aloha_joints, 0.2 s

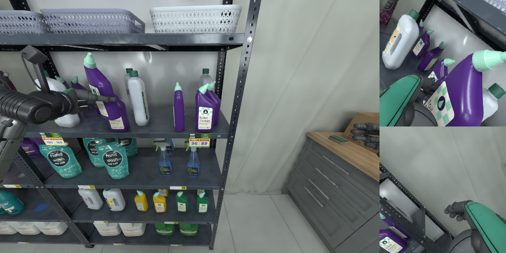R joints -7 31 66 134 88 -82 63, 331 -388 147, 55 79 -25, 82 -57 0, 96, tips 15 -17 120, 21 111 122, 4 112 123, -13 112 119, -28 109 99. L joints 29 44 4 125 27 -73 105, 543 314 182, 81 -52 -27, -54 -84 0, 78, tips 14 0 124, 20 -92 125, 3 -93 125, -13 -93 121, -27 -89 109. Torso joints 430. Base. Camera 93 2 299, 89 1 -46, 1 -100 0
[0.503, 0.764, 0.077, 2.177, 0.475, -1.278, 1.830, 0.81, 0.014, 0.000, 0.124, 0.020, -0.092, 0.125, 0.003, -0.093, 0.125, -0.013, -0.093, 0.121, -0.027, -0.089, 0.109, -0.124, 0.540, 1.148, 2.346, 1.539, -1.423, 1.094, 1.00, 0.015, -0.017, 0.120, 0.021, 0.111, 0.122, 0.004, 0.112, 0.123, -0.013, 0.112, 0.119, -0.028, 0.109, 0.099, 0.430, 0.000, 0.000, 0.000]

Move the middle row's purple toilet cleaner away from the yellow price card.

[0.430, 0.762, 0.116, 2.140, 0.388, -1.233, 1.852, 0.66, 0.017, -0.029, 0.124, 0.019, -0.077, 0.126, 0.004, -0.085, 0.125, -0.012, -0.088, 0.122, -0.028, -0.090, 0.108, -0.123, 0.539, 1.150, 2.343, 1.543, -1.425, 1.091, 1.00, 0.015, -0.017, 0.120, 0.021, 0.110, 0.122, 0.004, 0.111, 0.123, -0.013, 0.111, 0.119, -0.028, 0.109, 0.099, 0.430, 0.000, 0.000, 0.000]
